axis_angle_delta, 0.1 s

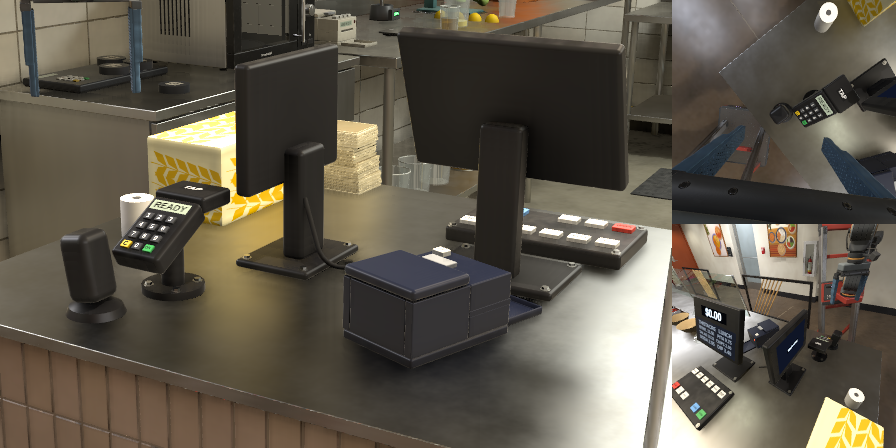R 447 -350 338, 0 0 -100, 0 -100 0, 128. Camera -1163 -272 625, 92 -26 -30, -26 -96 1

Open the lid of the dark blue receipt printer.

position: -0.8 -1.9 -0.7; rotation: 0.00 0.00 -1.00 2.5; gripper: 8.8
